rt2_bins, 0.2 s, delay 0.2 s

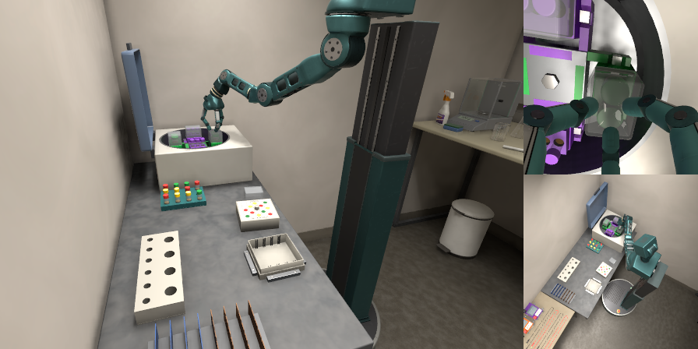R 417 -509 227, 1 -1 -100, -94 33 -2, 30, tips 0 -23 152, 20 11 152, -20 12 152. Base. Camera 568 846 610, -25 -87 -42, -96 27 3

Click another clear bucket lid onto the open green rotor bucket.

0 126 134 146 128 128 128 176 128 121 128 135 132 128 121 132 129 128 128 128
